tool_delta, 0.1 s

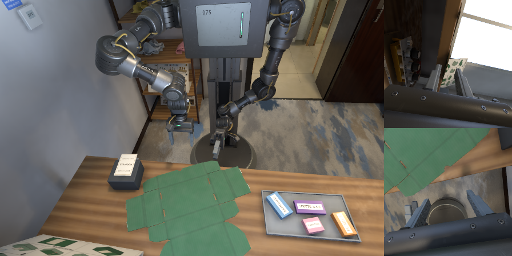R -117 713 597, -4 97 -24, -99 0 16, 80. L 31 813 595, -30 0 -95, 0 -100 0, 30. Base. Camera 817, -7 72 69, 99 10 0

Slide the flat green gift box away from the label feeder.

R500500500 L502499526500500500500 B500500500
